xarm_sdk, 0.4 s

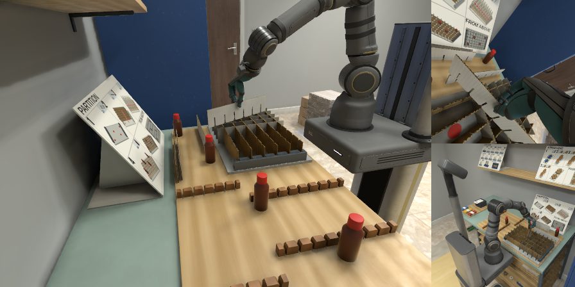R 453 -61 165, -4 4 -100, 43 -90 -5, 0, tips 13 33 104, 18 44 104, 4 44 104. Base. Camera 662 695 402, -15 -89 -44, -98 19 -5
arm.set_servo_cartesian([452.9, -61.0, 165.1, -177.0, 0.9, 25.3])
arm.set_gripper_position(0)
arm.move_thumb(13.0, 33.1, 104.3)
arm.move_index(18.1, 44.0, 104.3)
arm.move_middle(4.0, 43.7, 103.7)
base.move(0.0, 0.0, 0.0)

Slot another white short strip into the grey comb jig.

arm.set_servo_cartesian([410.3, -40.5, 162.7, -179.6, 1.0, 6.4])
arm.set_gripper_position(1)
arm.move_thumb(13.8, 45.7, 99.3)
arm.move_index(17.3, 37.2, 101.3)
arm.move_middle(4.1, 39.1, 101.2)
base.move(0.0, -0.1, 0.0)
